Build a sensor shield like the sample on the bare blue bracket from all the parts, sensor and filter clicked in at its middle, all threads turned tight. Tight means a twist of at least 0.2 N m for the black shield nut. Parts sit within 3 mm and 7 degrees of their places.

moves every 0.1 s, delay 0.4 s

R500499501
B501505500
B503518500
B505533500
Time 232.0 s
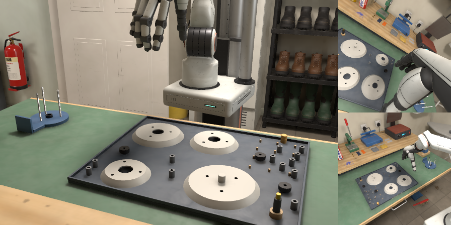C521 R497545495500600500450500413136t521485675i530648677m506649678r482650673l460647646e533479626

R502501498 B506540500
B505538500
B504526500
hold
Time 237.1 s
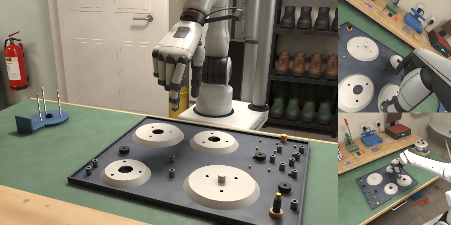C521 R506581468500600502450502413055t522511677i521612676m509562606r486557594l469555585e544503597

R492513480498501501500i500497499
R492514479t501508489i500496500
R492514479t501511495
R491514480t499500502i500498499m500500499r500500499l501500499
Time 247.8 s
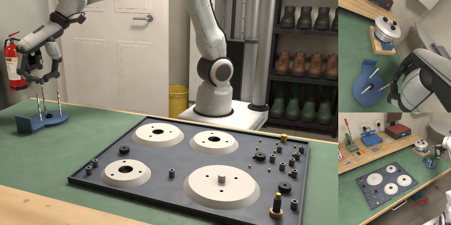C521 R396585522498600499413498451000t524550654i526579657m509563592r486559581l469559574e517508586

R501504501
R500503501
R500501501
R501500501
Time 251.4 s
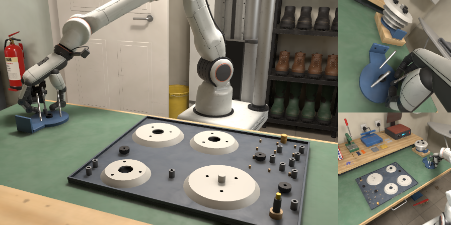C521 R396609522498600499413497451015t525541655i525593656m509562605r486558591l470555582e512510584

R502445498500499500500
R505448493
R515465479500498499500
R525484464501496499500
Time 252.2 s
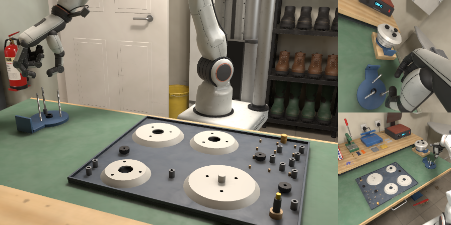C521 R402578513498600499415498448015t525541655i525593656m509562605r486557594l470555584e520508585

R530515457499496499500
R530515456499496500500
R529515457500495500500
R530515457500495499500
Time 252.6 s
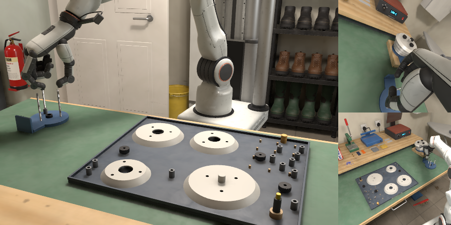C521 R415583493499600500418499443015t525541655i525593656m509562605r486557594l470555584e521508580

R530515456499496499500
R530515456499496500500
R529514457499495500500
R529514457499495499500
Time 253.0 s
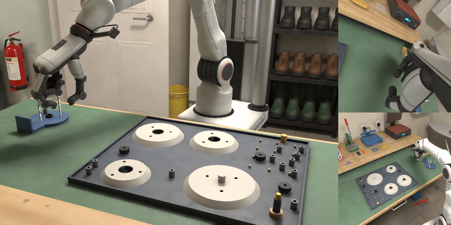C521 R427590474499600501422500437015t525541655i525593656m509562605r486557594l470555584e521510573

R530514457499496499500
R528514460499496500500
R523511467499496500500
R517508476
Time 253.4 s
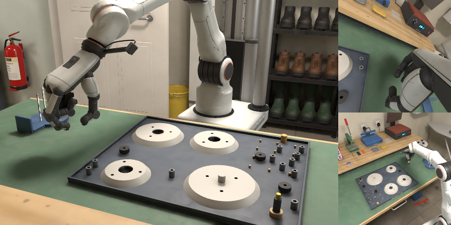C521 R440597455500600501426500432015t525541655i525593656m509562605r486557594l470555584e520514564

R509503488
hold
R499499501
hold
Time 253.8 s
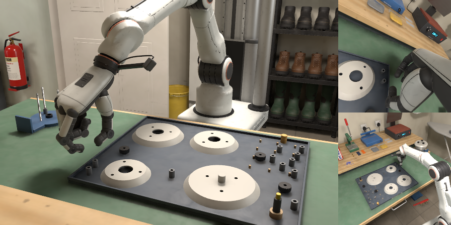C521 R450602440500600501430501429015t525541655i525593656m509562605r486557594l470555584e520518555

hold
hold
hold
R499498502
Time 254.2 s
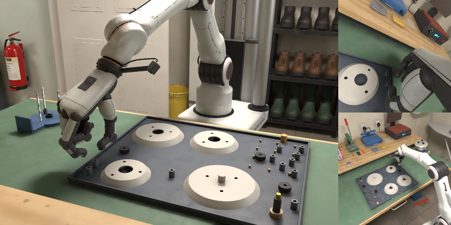C521 R451603438500600501430500429015t525541655i525593656m509562605r486557594l470555584e520519555

hold
hold
hold
R502507500t499505500i500496501
R503515498
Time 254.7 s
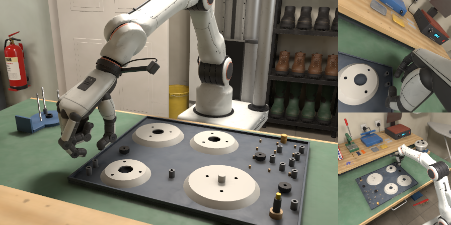C521 R451603439500600500430500429015t525541655i525593656m509562605r486557594l470555584e520519555

R503518498i500495500
R502515499t500502500i500494500
R501507501i501494500
R500501501t501502500i501495500
Rt500503500i501494500
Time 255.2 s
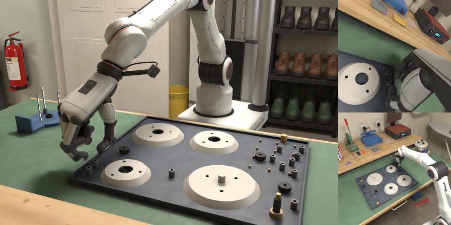C521 R452607438500600501430500429009t524545655i525589657m509562605r486557594l470555584e520520553

Rt500504500i500494500
Rt500504500i500494500
Rt500500499i500499499
Rt501502498i501497497m499500499r500500499l501500499
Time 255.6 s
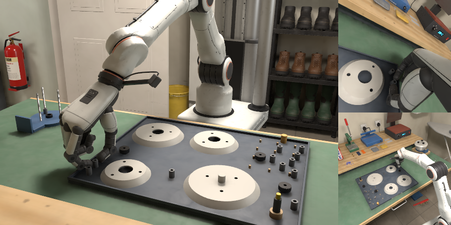C521 R452610438500600500430500429004t524547655i526583657m509562605r486557594l470555584e519520553

Rt501503498i501496497m500499495r500500496l501501496
hold
Rt500504499m500500495r500500496l501501496
Rm500500495r500500496l500501497
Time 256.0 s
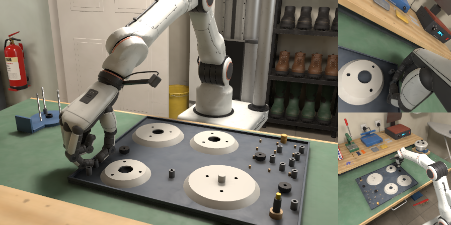C521 R452610438500600500430500429001t524549655i526580657m509562605r486557594l470555584e519520553

Rr499500496l500501497
Rm500500496r499501496l500501497
Rm500501496r500501496l500501497
hold
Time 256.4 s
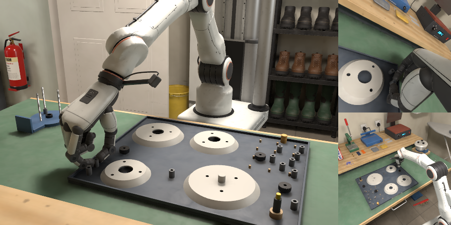C521 R452610438500600500430500429000t524549654i526579656m509561599r486557589l470557579e519520553

R500497501m500501497r500501497l500501498
R500486501
R500473503m500501499r499502498
R496462510500505500500
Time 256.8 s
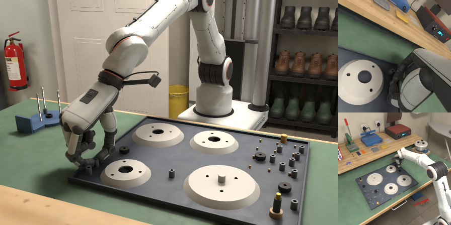C521 R452610438500600500430500429000t524550654i526579656m509562594r486558584l469558576e519520553

R491462520500512499500
R484472532500519499500
R479486542501525500500
R477493546501527500500
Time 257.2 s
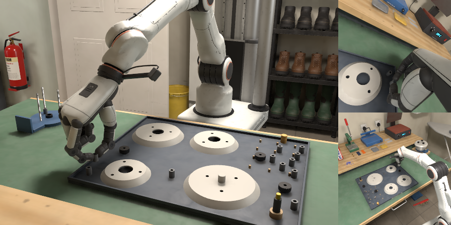C521 R452602439500600500429500430000t524550654i526579656m509563591r486559581l469559574e521518556

R476493547501528500500
R476493547502529500500
R476494548502529500500
R477494547502528500500
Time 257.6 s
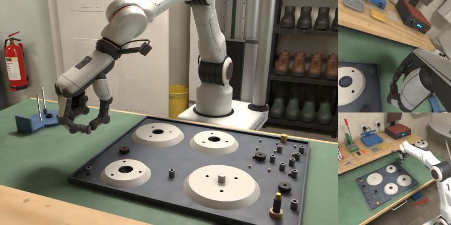C521 R444592453501600499411500454000t524550654i526579656m509563591r486560581l469559574e523513563

R477493547502528500500
R476493547502529500500
R477494547503528500500
R477494547503528500500
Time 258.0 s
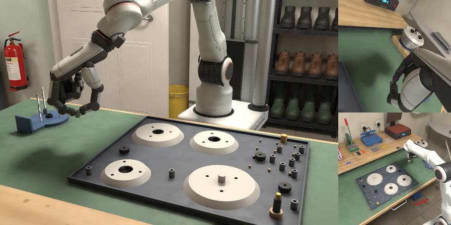C521 R434589473501600498400501495000t524550654i526579656m509563591r486560581l469559574e523512567

R477494547502529500500
R477494546502528500500
R478495545502527500500
R482496536502522500500
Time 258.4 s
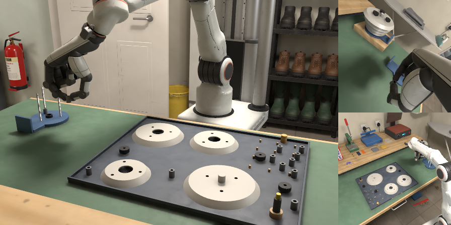C521 R424586493501600499407501536000t524550654i526579656m509563591r486560581l469559574e520512568

R487497526502516499500
R494498514502508499500
hold
R501500502
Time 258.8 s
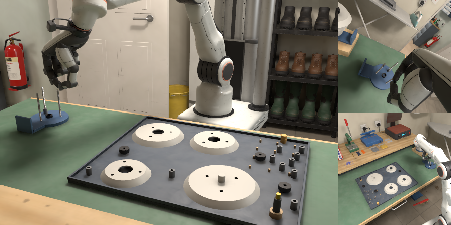C521 R415584511500600499429501570000t524550654i526579656m509563591r486560581l469559574e513515567

hold
R500500501
R500501501501500500500
R499503500502500501500
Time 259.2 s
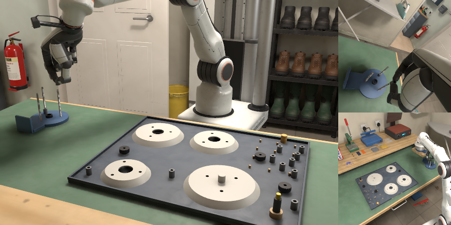C521 R412583516501600500436501577000t524550654i526579656m509563591r486560581l469559574e511516566

R499504500502500501500
R499504500
R500504501501500500500
R500504501
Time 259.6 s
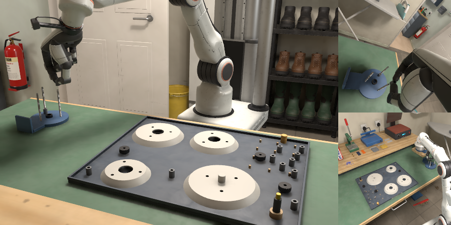C521 R412584516501600501436500577000t524550654i526579656m509563591r486560581l469559574e511517566

R501504500
R501503500
R501503501
R501504501
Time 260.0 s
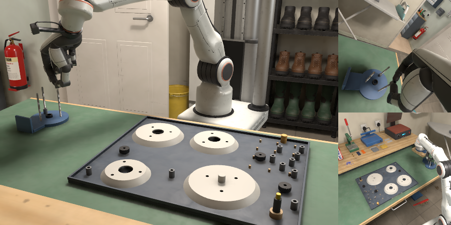C521 R412586516500600503436497577000t524550654i526579656m509563591r486560581l469559574e510517565

hold
hold
hold
hold
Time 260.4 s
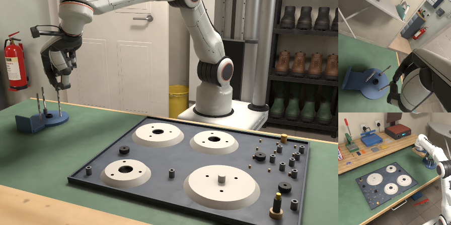C521 R412588516500600504436497577000t524550654i526579656m509563591r486560581l469559574e510517565

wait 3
R501511500
R501525500
R501535501
R501537501499500500500
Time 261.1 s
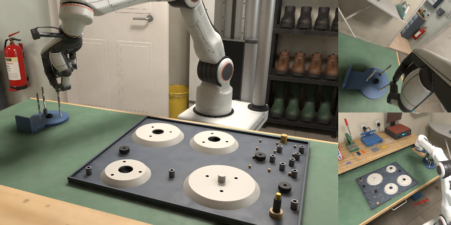C521 R412588516500600503436497577000t524550654i526579656m509563591r486560581l469559574e510517565

R501533501
R501524501
R501513501
R500503501
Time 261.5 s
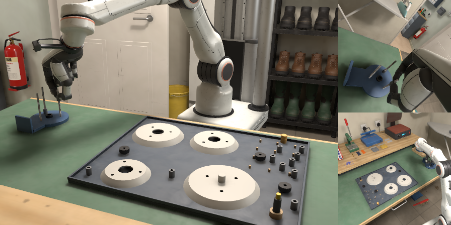C521 R412600516501600504436498577000t524550654i526579656m509563591r486560581l469559574e509519563

hold
Rt501504498i500497499
Rt501503499i500498500
Rt500501500i500499500
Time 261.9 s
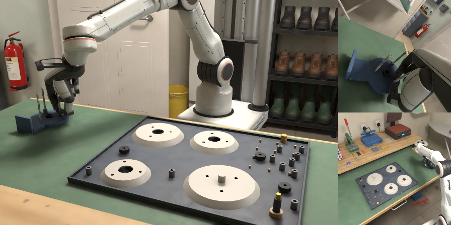C521 R412609516500600503436498577000t524550654i526579656m509563591r486560581l469559574e508519563

Rt500499500i500500499
Rt500498500i500501499
Rt500498500i500502499
Rt500497500i500503500
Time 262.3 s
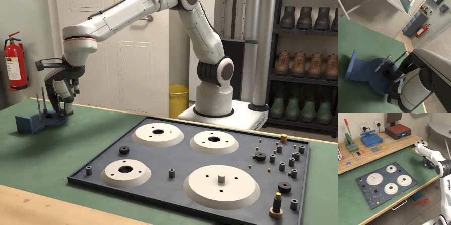C521 R412609516500600503436498577000t524550654i526579657m509563591r486560581l469559574e508519563

Rt500495500i499507500m500499502r500499502l500499502
Rt500496500i499507500m500499507l501498505
Rt500499500m500499510r500498509l500499505
Rm500500509l501498507
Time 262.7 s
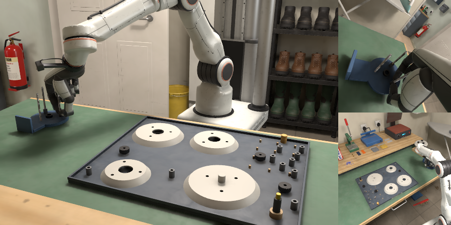C521 R412609516500600503436498577003t524548655i526581656m509563591r486560581l469559574e508519563

Rm500500503r500500505
R501498501m499500503r500500503l501498504
Rm499500503r500500503l501500502
R501497501
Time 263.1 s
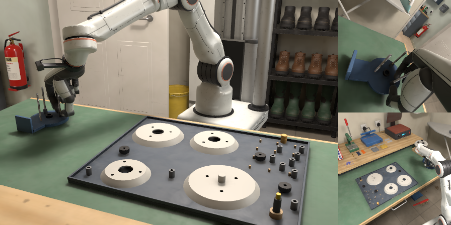C521 R412609516500600503436498577010t524544654i525588656m509562600r486558587l469557579e508519563

R500497500m500500502
R500497500r500499501l500500501
hold
hold
